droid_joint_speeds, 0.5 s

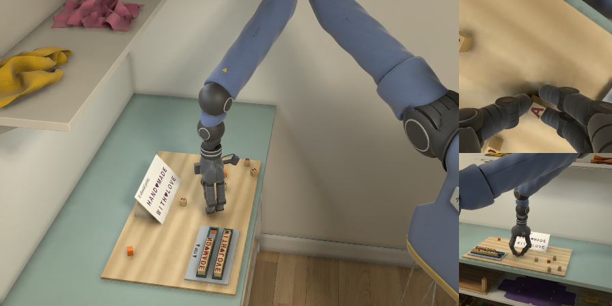R joints -14 116 -14 121 -51 8 41, 501 -623 837, 2 3 -100, 12 99 3, 9, tips 0 -17 176, 15 13 177, -15 17 178. Torso joints 621. Base. Camera 1017 576 1920, -36 -74 -57, -90 43 1

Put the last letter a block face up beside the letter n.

[-0.03, 0.15, 0.12, 0.04, 0.02, 0.18, -0.69, 1.00, 0.000, 0.005, 0.000, 0.000, -0.003, -0.001, 0.000, -0.006, -0.001, -0.001, 0.000, 0.000, 0.000]
